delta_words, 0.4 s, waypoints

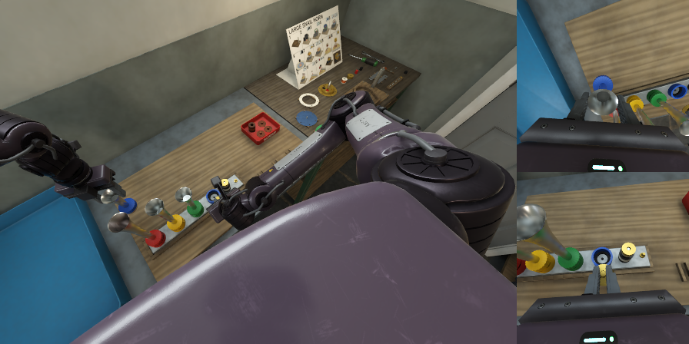R -136 639 255, -42 77 48, 75 0 66, 10. L -441 544 228, 0 100 0, 95 0 32, 51. Camera 752, 0 87 50, 100 0 0

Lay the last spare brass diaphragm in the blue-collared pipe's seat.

R left 24 down 20 away 25 tipaway 6 tipleft 6 close 10 L right 0 tipaway 0 close 10
